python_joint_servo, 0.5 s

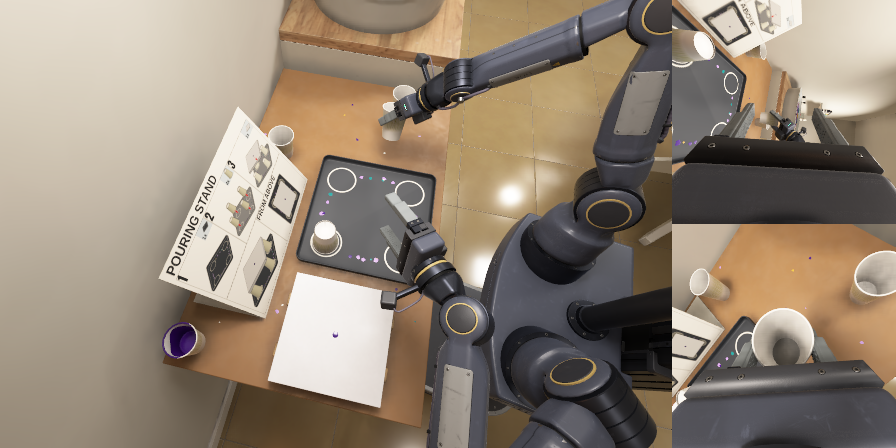R joints 10 23 -4 106 130 -16 62, 553 -337 158, 56 -9 -82, -51 -82 -26, 63. L joints 53 66 96 133 49 -42 146, 467 29 297, 71 -66 -24, 12 -22 97, 84. Torso joints 513. Base. Camera 471 313 838, 14 -39 -91, -93 -37 2
right.servo_j([0.171, 0.405, -0.062, 1.854, 2.265, -0.276, 1.080])
right.gripper.move(0.063)
left.servo_j([0.922, 1.158, 1.678, 2.314, 0.861, -0.733, 2.541])
left.gripper.move(0.084)
torso.move(0.513)
base.move(0.000, 0.000, 0.000)

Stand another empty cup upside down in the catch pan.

right.servo_j([0.367, 0.379, 0.323, 1.808, 2.622, -0.531, 1.075])
right.gripper.move(0.061)
left.servo_j([0.921, 1.158, 1.679, 2.314, 0.861, -0.734, 2.541])
